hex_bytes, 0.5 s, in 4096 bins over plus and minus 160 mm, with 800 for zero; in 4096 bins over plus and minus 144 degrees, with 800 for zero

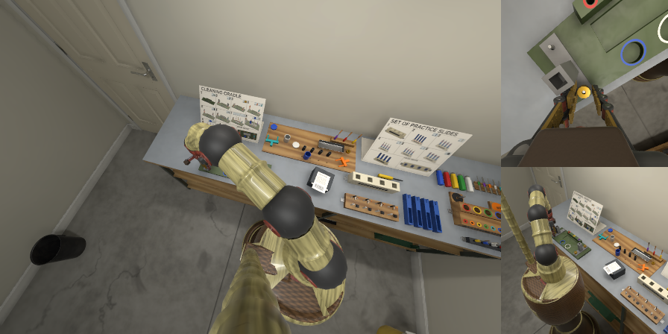R -269 962 413, 0 100 0, 67 0 -74, 32. Base. Camera 1015, 0 92 39, 100 0 0

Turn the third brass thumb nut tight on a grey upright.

7F57F880A7FF8034BBC19800800800
